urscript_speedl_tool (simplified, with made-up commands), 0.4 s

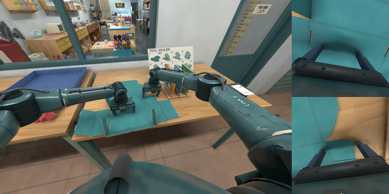R 34 475 560, -12 98 16, 97 8 23, 101. L -134 477 399, -4 98 17, 98 0 22, 105. Base. Head -11 41. Camera 493, 0 66 75, 100 0 0

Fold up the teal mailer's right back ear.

right: speedl(in_tool([0.004, -0.025, -0.019, 0.10, 0.00, 0.01]), a=5)
right: rq_move(23)
left: speedl(in_tool([0.000, 0.000, 0.000, 0.00, 0.00, 0.00]), a=5)
left: rq_move(11)
set_base([0.000, 0.000, 0.000])
set_head([0.00, 0.00])
